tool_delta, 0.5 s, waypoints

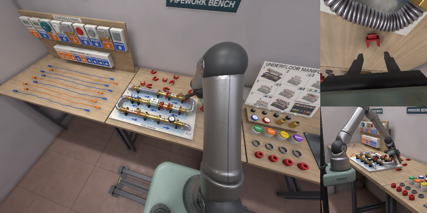R 309 640 493, 49 87 7, -13 0 99, 52. Base. Camera 708, 0 81 59, 100 0 0

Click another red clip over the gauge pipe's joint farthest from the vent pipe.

R525500544500500500500
